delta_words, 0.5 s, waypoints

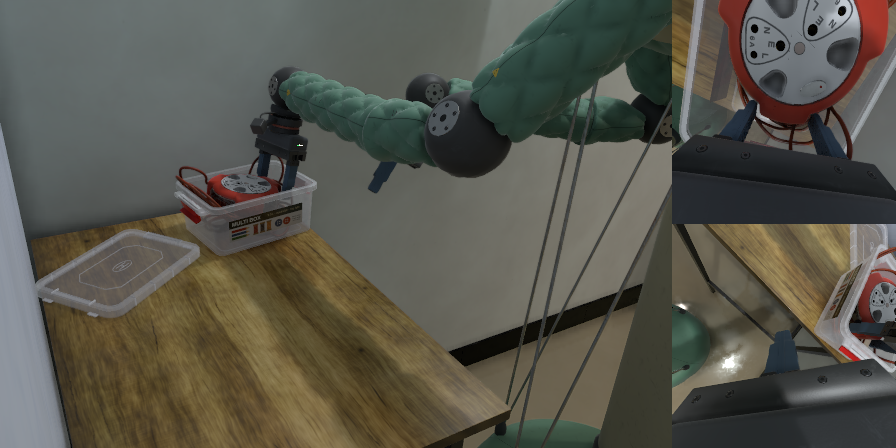R 92 456 1113, -48 79 -38, -87 -47 13, 0. L -116 494 1178, -17 97 -16, -69 0 72, 72. Camera 1326, 1 44 90, 100 -3 0

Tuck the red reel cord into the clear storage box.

R right 0 tipaway 0 L up 20 near 2 tipaway 1 tipright 1
